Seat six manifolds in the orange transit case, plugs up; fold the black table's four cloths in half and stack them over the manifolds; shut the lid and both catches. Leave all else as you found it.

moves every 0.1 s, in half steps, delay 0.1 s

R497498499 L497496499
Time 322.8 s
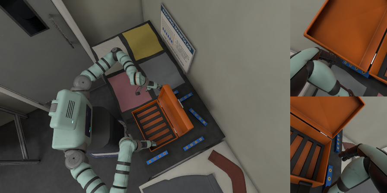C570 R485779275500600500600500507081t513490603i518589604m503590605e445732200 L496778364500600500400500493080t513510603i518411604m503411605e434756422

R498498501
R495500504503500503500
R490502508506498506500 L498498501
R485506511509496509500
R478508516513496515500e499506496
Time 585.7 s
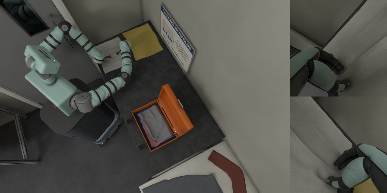C570 R430823476499600501456499590025t513521604i518559605m503559605e445772383 L387823455500600501544501410023t513478604i518442605m504443605e350731460

Rt502525491i499483495m500491497 Lt503474490i499517494m500509496
Rt502522491i500488496m500492497 Lt502478491i499514495m500509497
Rt501508497i500495499m500495499 Lt501487495i500509497
Rt501506498 Li500510497m500504500
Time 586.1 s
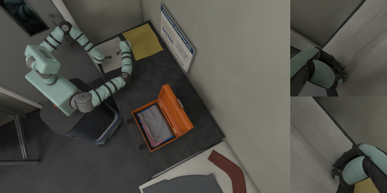C570 R430824476499600501456499590000t514538600i517548603m503551603e445772383 L387824455500600501544501410000t514463600i517451603m504451602e350731460

Rt500505499 Lt501487494i500511496m500504499
Rm500498500 Lt501486494i499512496m500505499
Lt501488494
Rt501507497i500492498m500497500 Lt501486493i499513495m500505499
Rt501511495i500489496m501496499 Lt502485493i500514495m501505499
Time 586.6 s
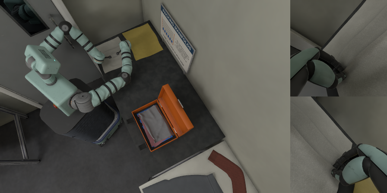C570 R430824476499600501456499590000t514538601i517548604m503548603e445772383 L387824455500600501544501410000t514462601i516451604m503453603e350731460

Rt502514493i500487495m501496499 Lt502483492i500515494m501506498
Rt502517491i499486494m500495498 Lt502482491
Rt502518491i499485494m500495498 Lt502481490i500516493m500507497
hold
Lt503481490
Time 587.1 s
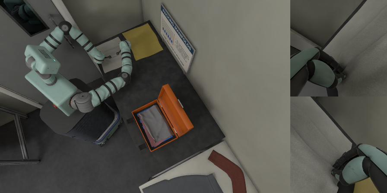C570 R430823476499600501456499590000t514538601i518547604m503546603e445772383 L387823455500600502544501410000t513463601i515451604m503454604e350731460

Rt502518490i498484493m500495498 Lt503480490
Rt501519490 Li502517493
hold
Lm501507497
Rm501496499 Li502518492
Ri497483493 Lt503480489
hold
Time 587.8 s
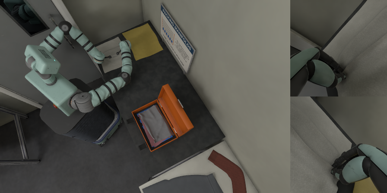C570 R430823476499600501456499590000t515539601i519547604m503544602e445772383 L387823455500600502544502410000t513462602i515451604m504454604e350731460

Rt501520489
Rm500495498
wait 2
Rt500521489
L499500498
R497500497
R497498497 L499498498
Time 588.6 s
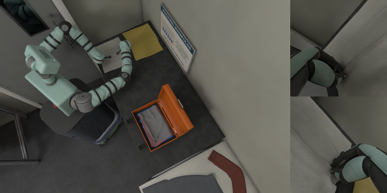C570 R430823476499600501456499590000t516539602i522545604m504543603e445772383 L387823455500600501544501410000t514462602i516452605m504454604e350731460

R497496497i494484492m500495497 L499494498
R497492497t500521488 L497492499
R499486496499500498500 L497488499497500499500
R497482499i497482492 L497484499
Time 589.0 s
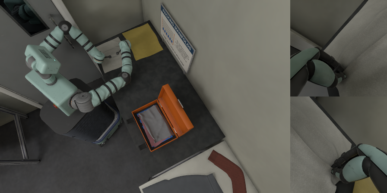C570 R430823476499600501456499590000t514540602i518546605m503543603e445772383 L387822455500600501544501410000t514463602i516452605m504454604e350730460

R497478499 L497480499
R499474498i498482491 L497476499
R499470498497500499500 L498472501
R497468499 L498468501
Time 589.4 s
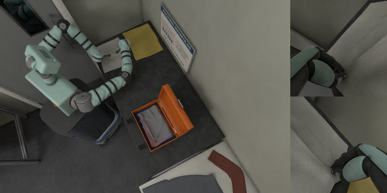C570 R430818476500600500456500590000t514540602i519546605m503543603e446769383 L387818455500600500544500410000t514463602i516452605m504454604e348727460

R497468497500500500500i498482491 L497466499
R497464497 L497466499t502479489
R501462496501502502500 L499464498500502500500
R501462496503502501500 L499462498501502502500
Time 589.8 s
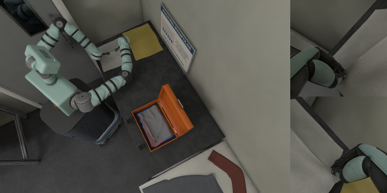C570 R430811476500600500456500590000t514540602i518546605m503543603e447766383 L387811455500600500544500410000t514462602i516451605m504454604e346722460

R501460496503502501500 L500460500503502501500
R503456495503502501500 L500458500503502501500
R503456495504502501500 L499456498505502503500m500508497
R503456495505504503500 L499456498505502503500
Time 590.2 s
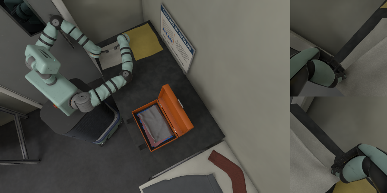C570 R430803475499600502457498590000t514540602i518546605m503543603e449762382 L387802455499600502542502409000t514462602i516451605m504454604e344716458

R503454495505504503500 L502456499505502503500
R503454495505502503500 L502454499505504503500i500519492m500507496
R503456495503502503500 L499454498505504503500
R502456493503504501500 L499456498505502503500t502479488
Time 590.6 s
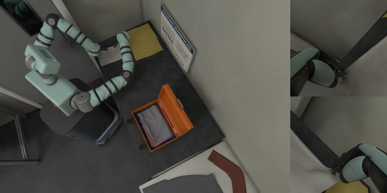C570 R431793475497600506460494591000t514540602i518546605m503543603e452758380 L388793456498600506540506409000t515462602i518451605m503456604e343709454

R506454492504506501500 L503456501504504501500i498519491
R511454488505508503500e512476485 L505456503503508501500t501479489
R513456483505512503500 L508456504503514503500m501504498
R518456479504518501500 L511458507505518503500
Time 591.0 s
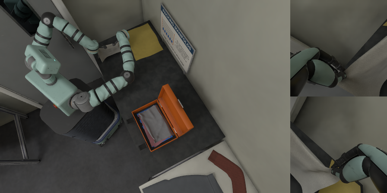C570 R433784473497600509465490593000t514540602i518546605m503543603e454753377 L389784456497600509535509407000t515462602i518452605m503458603e340703451

R525458473503522501500 L514458510504522501500t502479488i498520491
R530458469503526501500 L516458511504526501500m501505498
R529458467504530501500 L519458513504530499500t502478488
R528458465503530501500 L522458514504530499500
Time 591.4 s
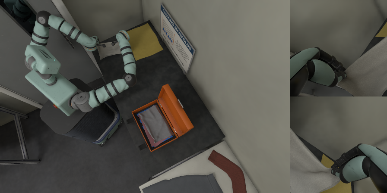C570 R440775467498599513483487598000t514540602i518546605m503543603e458747369 L393775459497599513518513402000t515462602i519452606m504458603e337698449

R528458465502530499500 L524458515504530501500
R527458466502530499500 L525458517504530501500m500506497
R525458466503530501500 L524460515502530499500
R520460470504528499500 L525462513501528497500i497521490
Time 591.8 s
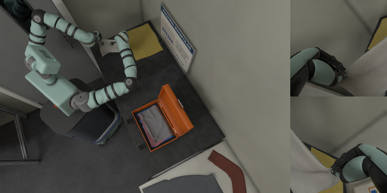C570 R447766460501599515506485599000t514540602i518546605m503543603e462740360 L399766462500599515495515401000t516461602i519451606m504458603e332694448

R515468474502522499500 L521468512503524497500
R512474479502518499500 L516474509504518499500
R508480485502514499500 L511480507502512499500
R503486491500508500500 L508486504500508500500
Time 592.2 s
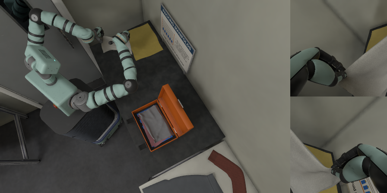C570 R450760454504598517522482596000t515540602i518546605m503543603e462735354 L404760465503599517479517404000t516461602i519451606m504459603e329693450

hold
R497496499
L496498499499500498500
hold
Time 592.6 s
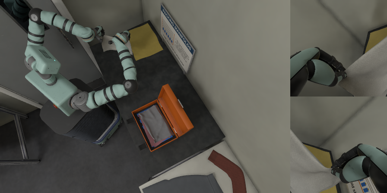C570 R451759454504599517524483596000t515540602i518546605m503543603e462734353 L405759465504599517476517404000t516461602i518451606m504459603e329693450

hold
hold
hold
hold
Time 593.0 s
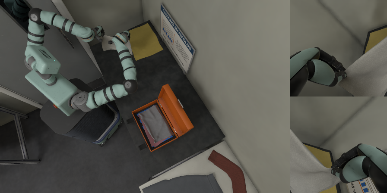C570 R451759454504599517524483596000t515540602i518546605m503543603e462734353 L405759465504599516476517404000t516461602i518451606m504459603e328693450

hold
hold
hold
hold
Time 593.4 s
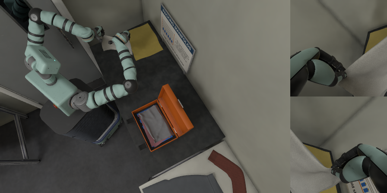C570 R451759454504599517524483596000t515540602i518546605m503543603e462734353 L405759465504599516476517404000t516461602i518451606m504459603e328693450

hold
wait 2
B499498496
B497494488
B495489477
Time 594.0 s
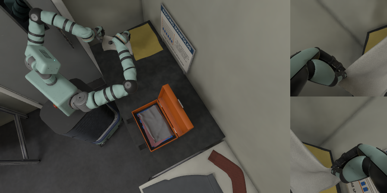C570 R452759452504599516525483595000t515540602i518546605m503543603e463734352 L406759464504599516475517405000t516461602i518451606m504459603e329693450

B493484465
B490479455
B488475447
B486472439
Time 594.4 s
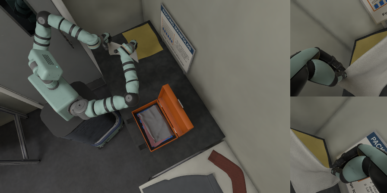C570 R466759430506599516536483592000t514540602i518546605m503543603e465734332 L422759447506599515464517408000t516461602i518451606m504459603e341693443

B484469432
B482467428
B482465424
B482465423
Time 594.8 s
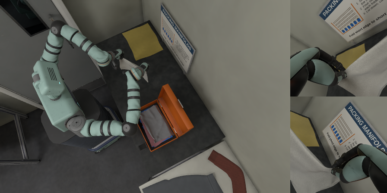C570 R485759385509599514554483582000t514540602i518546605m503543603e463734292 L445759412509599514446517418000t516461602i518451606m504459603e365693425

B481465423
B482466425
B483468429
B485470435
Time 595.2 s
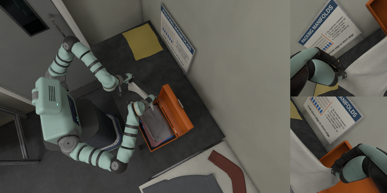C570 R494759333512598512572483567000t514540602i518546605m503543603e451734247 L462759367512599512428517433000t516461602i518451606m504459603e386693400

B487473442
B488477450
B490481459
B493486470
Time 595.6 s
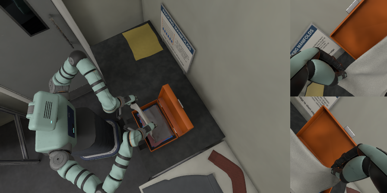C570 R492759294514599510582483554000t514540602i518546605m503543603e434734216 L466759334514599509418517446000t516461602i518451606m504459603e399693377

B496491481
B499496492
hold
hold
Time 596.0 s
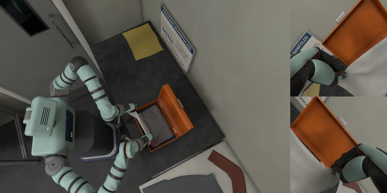C570 R491759283515598509585483550000t514540602i518546605m503543603e427734205 L467759324515599509415517450000t516461602i518451606m504459603e402693369

hold
hold
hold
hold
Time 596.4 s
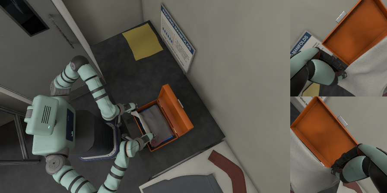C570 R491759284515599509585483550000t514540602i518546605m503543603e427734205 L467759324515599509415517450000t516461602i518451606m504459603e402693369

hold
hold
hold
hold
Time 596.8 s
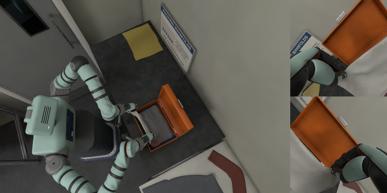C570 R491759284515599509585483550000t514540602i518546605m503543603e427734205 L467759325515599509415517450000t516461602i518451606m504459603e402693369

hold
hold
hold
hold
